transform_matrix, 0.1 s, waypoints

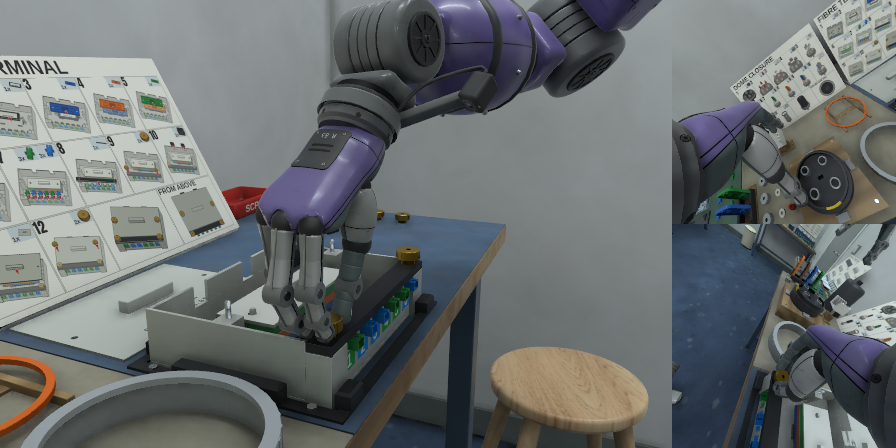R 334 37 69, 0 -1 -100, 22 98 -1, 15, tips 15 31 124, 23 60 124, 6 62 125, -10 40 60. L 411 353 255, 0 0 -100, -100 0 0, 96, tips 15 12 123, 21 -106 124, 4 -106 125, -13 -107 122. Base. Camera 156 400 245, 41 -88 -25, -91 -42 -1
right matrix: -0.976 0.217 -0.005 0.334 0.217 0.976 -0.006 0.037 0.003 -0.007 -1.000 0.069; gripper: 0.015; thumb: 0.015 0.031 0.124; index: 0.023 0.060 0.124; middle: 0.006 0.062 0.125; ring: -0.010 0.040 0.060
left matrix: -0.001 -1.000 0.000 0.411 -1.000 0.001 0.000 0.353 0.000 0.000 -1.000 0.255; gripper: 0.096; thumb: 0.015 0.012 0.123; index: 0.021 -0.106 0.124; middle: 0.004 -0.106 0.125; ring: -0.013 -0.107 0.122
base: 0.000 0.000 0.000

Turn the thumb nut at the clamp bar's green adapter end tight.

right matrix: -0.583 0.813 -0.003 0.335 0.813 0.583 -0.006 0.036 -0.003 -0.006 -1.000 0.070; gripper: 0.001; thumb: 0.016 0.040 0.121; index: 0.022 0.056 0.123; middle: 0.006 0.054 0.122; ring: -0.010 0.041 0.058
left matrix: -0.001 -1.000 0.000 0.411 -1.000 0.001 0.001 0.353 -0.001 0.000 -1.000 0.255
